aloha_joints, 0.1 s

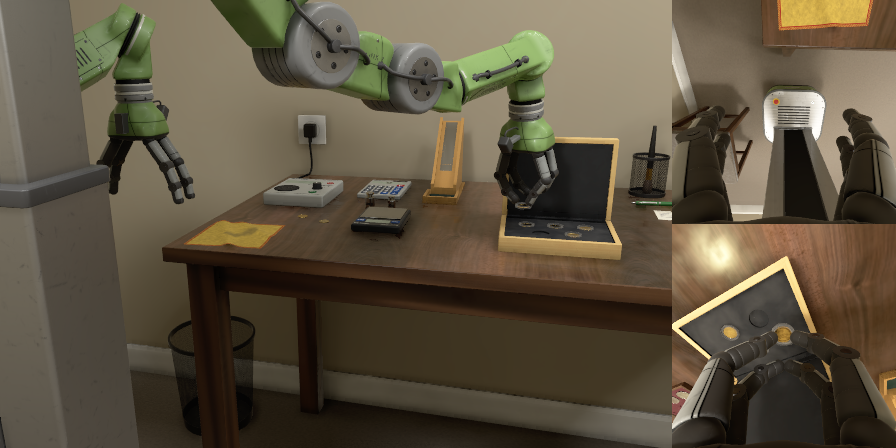R joints 34 43 20 38 147 109 46, 614 -543 840, 17 -7 -98, 42 91 0, 13, tips 18 -14 146, 18 15 146, -18 7 144, -18 -7 144. L joints -28 -64 94 85 113 156 -129, 309 77 884, 0 0 -100, 0 -100 0, 126, tips 18 74 147, 18 -74 147, -18 -74 147, -18 74 147. Torso joints 651. Camera -571 -522 1113, 92 28 -28, 28 -96 -2
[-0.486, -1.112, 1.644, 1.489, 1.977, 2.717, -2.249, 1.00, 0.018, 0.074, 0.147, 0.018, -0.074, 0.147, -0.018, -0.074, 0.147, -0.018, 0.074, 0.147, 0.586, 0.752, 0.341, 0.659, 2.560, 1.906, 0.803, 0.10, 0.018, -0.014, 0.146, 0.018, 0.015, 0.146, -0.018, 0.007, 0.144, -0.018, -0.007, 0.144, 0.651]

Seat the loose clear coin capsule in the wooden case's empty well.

[-0.484, -1.113, 1.644, 1.488, 1.978, 2.717, -2.251, 1.00, 0.018, 0.074, 0.147, 0.018, -0.074, 0.147, -0.018, -0.074, 0.147, -0.018, 0.074, 0.147, 0.616, 0.775, 0.311, 0.642, 2.584, 1.863, 0.794, 0.00, 0.018, -0.008, 0.144, 0.018, 0.007, 0.143, -0.018, 0.006, 0.144, -0.018, -0.007, 0.143, 0.651]
